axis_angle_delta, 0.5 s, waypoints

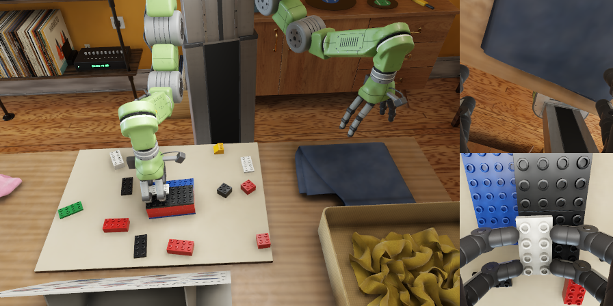R 473 -304 72, 0 0 -100, 99 -12 0, 26, tips 18 -22 130, 18 20 130, -18 20 130, -18 -21 130. L 427 327 143, 0 0 -100, 20 -98 0, 126, tips 18 74 147, 18 -74 147, -18 -74 147, -18 74 147. Base. Camera 1120 -236 824, -69 15 -71, 23 97 -2

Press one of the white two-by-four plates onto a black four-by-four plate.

right position: 0.0 0.1 -1.1; rotation: -0.11 -0.58 -0.81 0.4; gripper: 1.1; thumb: 0.0 0.5 -0.2; index: 0.0 -0.8 -0.4; middle: 0.0 -0.9 -0.4; ring: 0.0 1.1 -0.5
left position: 0.0 0.0 0.0
base: 0.0 0.0 0.0
